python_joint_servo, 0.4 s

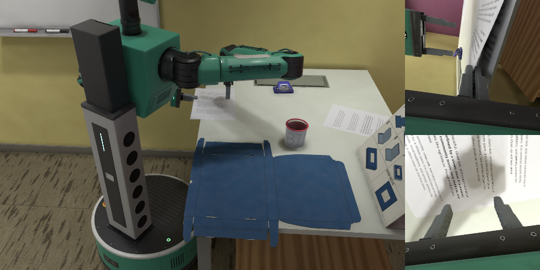R joints 86 46 -102 120 80 -78 -46, 475 -176 65, 0 2 -100, 85 52 1, 70. L joints 19 41 -73 123 -36 -17 -23, 396 -31 23, 51 -85 -14, -8 12 -99, 2. Torso joints 547. Base. Camera -950 -1055 1030, 65 48 -59, 58 -82 -2
right.servo_j([1.497, 0.804, -1.778, 2.093, 1.396, -1.356, -0.807])
right.gripper.move(0.070)
left.servo_j([0.328, 0.716, -1.267, 2.147, -0.629, -0.289, -0.397])
left.gripper.move(0.002)
torso.move(0.547)
base.move(0.000, 0.000, 0.000)

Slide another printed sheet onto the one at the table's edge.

right.servo_j([1.408, 0.742, -1.818, 2.066, 1.277, -1.311, -0.740])
left.servo_j([0.323, 0.715, -1.264, 2.146, -0.633, -0.285, -0.396])
left.gripper.move(0.000)
